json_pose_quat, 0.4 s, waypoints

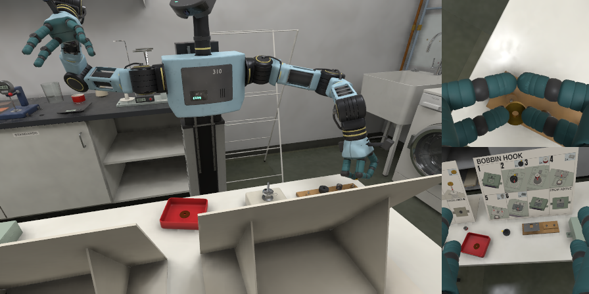R 316 -403 445, 86 1 -51, -7 -99 -14, 112, tips 19 -66 131, 19 66 131, -19 66 131, -19 -66 131. L 563 363 59, 33 15 -93, 42 -91 0, 0, tips 19 9 106, 19 -7 106, -19 -13 109, -19 14 109. Base. Camera 1021 -173 485, -87 20 -46, 25 97 -4
{"right": {"position": [0.316, -0.403, 0.445], "rotation": [0.043, -0.867, 0.064, -0.492], "gripper": 0.112, "thumb": [0.019, -0.066, 0.131], "index": [0.019, 0.066, 0.131], "middle": [-0.019, 0.066, 0.131], "ring": [-0.019, -0.066, 0.131]}, "left": {"position": [0.563, 0.363, 0.059], "rotation": [0.040, -0.960, -0.211, -0.181], "gripper": 0.000, "thumb": [0.019, 0.009, 0.106], "index": [0.019, -0.007, 0.106], "middle": [-0.019, -0.013, 0.109], "ring": [-0.019, 0.014, 0.109]}, "base": [0.000, 0.000, 0.000]}

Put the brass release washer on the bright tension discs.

{"left": {"position": [0.561, 0.208, 0.114], "rotation": [0.001, -0.983, -0.006, -0.183], "thumb": [0.019, 0.009, 0.107], "index": [0.019, -0.007, 0.105], "middle": [-0.019, -0.007, 0.105], "ring": [-0.019, 0.008, 0.105]}}
